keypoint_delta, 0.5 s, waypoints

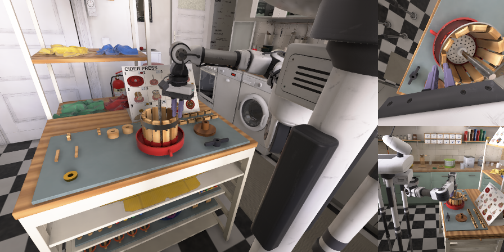R -30 306 634, -2 100 0, -94 -2 33, 14. Base. Camera 477, 3 49 87, 100 -5 0

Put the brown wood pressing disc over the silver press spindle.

R518487521501499483487499494 B500500500
